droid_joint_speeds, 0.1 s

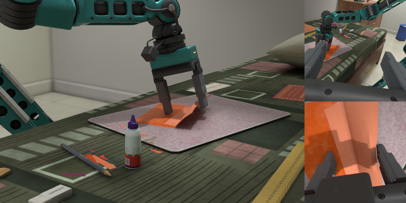R joints 35 37 -38 74 36 -77 -41, 540 -357 30, 23 -14 -96, 83 -49 27, 72. L joints 30 27 -16 85 119 -92 102, 437 109 279, -23 -97 -7, -97 23 -9, 94. Torso joints 40. Camera 297 -1350 299, 16 95 -25, 99 -17 1

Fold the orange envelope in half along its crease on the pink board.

[-0.35, 0.17, -0.07, 0.62, -0.64, 0.23, 0.57, 0.26, 0.00, 0.00, 0.00, 0.00, 0.00, 0.00, 0.00, 0.00, 0.000]
